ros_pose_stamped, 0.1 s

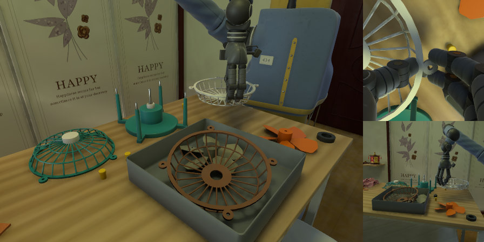R 578 -44 129, 3 2 -100, 80 61 3, 10, tips 0 -16 175, 15 15 177, -15 17 177. Base. Camera 1295 236 384, -75 -51 -43, -56 83 -1
pose: {position: {x: 0.5784, y: -0.0436, z: 0.1289}, orientation: {x: 0.444, y: 0.896, z: 0.015, w: 0.006}}
gripper: {position: 0.0096}
thumb: {thumb_x: 0.0000, thumb_y: -0.0160, thumb_z: 0.1749}
index: {index_x: 0.0152, index_y: 0.0154, index_z: 0.1766}
middle: {middle_x: -0.0152, middle_y: 0.0167, middle_z: 0.1770}
base: {forward: 0.0000, left: 0.0000, turn_left: 0.000}

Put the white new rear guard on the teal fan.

pose: {position: {x: 0.6062, y: -0.0674, z: 0.1759}, orientation: {x: 0.456, y: 0.890, z: 0.012, w: 0.008}}
gripper: {position: 0.0000}
thumb: {thumb_x: 0.0000, thumb_y: 0.0118, thumb_z: 0.1597}
index: {index_x: 0.0152, index_y: -0.0059, index_z: 0.1673}
middle: {middle_x: -0.0152, middle_y: -0.0050, middle_z: 0.1673}
base: {forward: -0.0001, left: 0.0000, turn_left: 0.000}
